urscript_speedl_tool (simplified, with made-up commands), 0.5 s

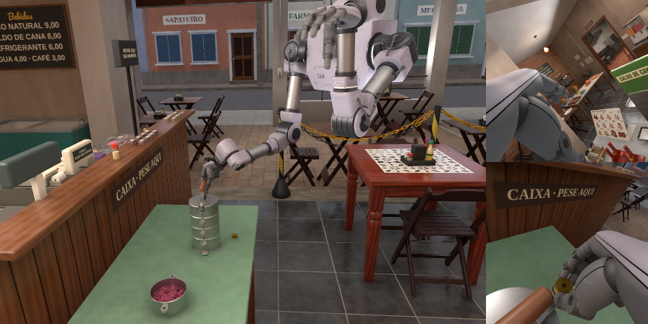R -180 576 1426, -25 96 -11, -41 0 91, 18, tips 15 31 124, 22 64 125, 5 63 125, -12 42 56, -28 39 51. L 165 13 837, -40 82 -40, 62 57 54, 96, tips 15 12 123, 26 -105 124, 5 -106 125, -16 -106 122, -40 -102 103. Base. Camera 1601, -1 31 95, 100 3 0

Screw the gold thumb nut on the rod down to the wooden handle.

right: speedl(in_tool([0.000, 0.001, 0.003, 0.23, -0.01, -0.77]), a=5)
right: rq_move(202)
right: set_thumb([-0.008, -0.044, 0.014])
right: set_index([0.002, 0.023, 0.006])
right: set_middle([0.000, 0.021, 0.007])
right: set_ring([0.000, 0.000, 0.002])
right: set_little([0.000, 0.000, 0.000])
left: speedl(in_tool([0.000, 0.000, 0.000, 0.00, 0.00, 0.00]), a=5)
left: rq_move(0)
left: set_thumb([0.000, 0.000, 0.000])
left: set_index([0.000, 0.000, 0.000])
left: set_middle([0.000, 0.000, 0.000])
left: set_ring([0.000, 0.000, 0.000])
left: set_little([0.000, 0.000, 0.000])
set_base([0.000, 0.000, 0.000])
